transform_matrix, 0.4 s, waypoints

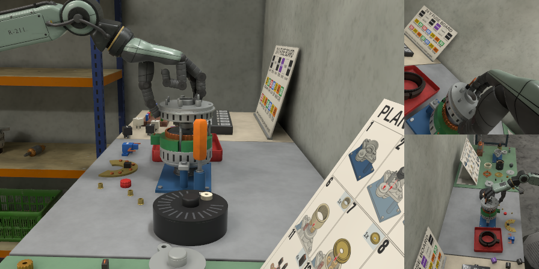R 579 -178 181, 30 -9 -95, 92 -25 31, 77, tips 19 7 149, 30 106 150, 8 100 149, -14 52 67. Base. Camera 238 -950 323, 45 86 -25, 89 -46 2
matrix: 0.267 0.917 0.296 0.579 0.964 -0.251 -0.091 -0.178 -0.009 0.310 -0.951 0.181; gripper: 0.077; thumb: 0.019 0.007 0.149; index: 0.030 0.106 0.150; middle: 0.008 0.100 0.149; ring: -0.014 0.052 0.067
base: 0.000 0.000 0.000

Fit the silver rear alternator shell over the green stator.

matrix: 0.267 0.920 0.286 0.579 0.964 -0.250 -0.093 -0.178 -0.014 0.301 -0.954 0.174; gripper: 0.061; thumb: 0.022 0.040 0.145; index: 0.029 0.089 0.149; middle: 0.008 0.087 0.147
